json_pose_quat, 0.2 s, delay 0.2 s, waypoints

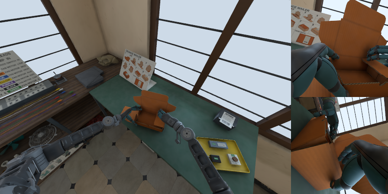R 618 81 73, 66 41 -63, -12 88 46, 56, tips 15 11 124, 21 83 126, 4 83 125, -13 83 122. L 533 251 58, 35 -75 -55, -93 -21 -30, 96, tips 14 16 121, 21 -104 125, 8 -111 124, -14 -110 121. Base. Camera 229 35 725, 58 29 -76, 45 -89 0
{"right": {"position": [0.618, 0.081, 0.073], "rotation": [0.359, 0.028, 0.901, 0.242], "gripper": 0.056, "thumb": [0.015, 0.011, 0.124], "index": [0.021, 0.083, 0.126], "middle": [0.004, 0.083, 0.125], "ring": [-0.013, 0.083, 0.122]}, "left": {"position": [0.533, 0.251, 0.058], "rotation": [0.176, 0.643, -0.602, 0.438], "gripper": 0.096, "thumb": [0.014, 0.016, 0.121], "index": [0.021, -0.104, 0.125], "middle": [0.008, -0.111, 0.124], "ring": [-0.014, -0.110, 0.121]}, "base": [0.000, 0.000, 0.000]}

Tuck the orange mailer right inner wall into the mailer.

{"right": {"position": [0.619, 0.080, 0.073], "rotation": [0.358, 0.025, 0.901, 0.243], "gripper": 0.055, "thumb": [0.015, 0.012, 0.125]}, "left": {"position": [0.532, 0.249, 0.054], "rotation": [0.186, 0.642, -0.603, 0.435], "gripper": 0.093, "thumb": [0.015, 0.014, 0.122], "index": [0.021, -0.108, 0.123], "middle": [-0.003, -0.103, 0.125], "ring": [-0.009, -0.111, 0.120]}}
